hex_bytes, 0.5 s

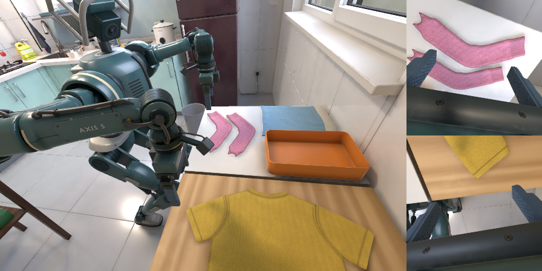R -102 367 291, 0 100 0, -10 0 -99, 110. L -15 353 682, 0 100 0, 10 0 99, 110. Base. Camera 1269, -7 62 78, 99 12 0

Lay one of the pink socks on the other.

800800800800800800000800800800800800800000C036FE6D9
